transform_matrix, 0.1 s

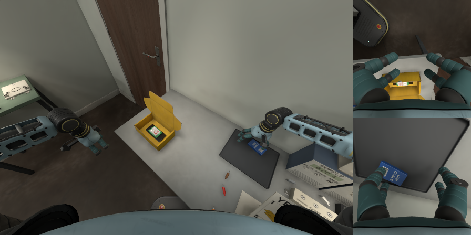R 426 -412 858, 0 0 -100, 37 93 0, 105, tips 19 -61 132, 19 61 131, -19 61 131, -19 -61 131. L 375 364 925, 8 0 -100, 70 71 5, 49, tips 19 33 116, 19 -32 116, -19 -33 116, -19 33 116. Base. Head 0 52. Camera 128 0 1454, 62 0 -79, 0 -100 0
right matrix: -0.930 0.368 0.000 0.426 0.368 0.930 0.005 -0.412 0.002 0.004 -1.000 0.858; gripper: 0.105; thumb: 0.019 -0.061 0.132; index: 0.019 0.061 0.131; middle: -0.019 0.061 0.131; ring: -0.019 -0.061 0.131
left matrix: -0.710 0.700 0.078 0.375 0.701 0.713 -0.004 0.364 -0.058 0.052 -0.997 0.925; gripper: 0.049; thumb: 0.019 0.033 0.116; index: 0.019 -0.032 0.116; middle: -0.019 -0.033 0.116; ring: -0.019 0.033 0.116
base: 0.000 0.000 0.000
head: 0.001 0.906

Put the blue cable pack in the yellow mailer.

right matrix: -0.730 0.684 0.001 0.423 0.684 0.730 0.000 -0.457 -0.001 0.000 -1.000 0.853; index: 0.019 0.061 0.132
left thumb: 0.019 0.034 0.116; index: 0.019 -0.033 0.116; ring: -0.019 0.034 0.116
head: 0.003 0.906
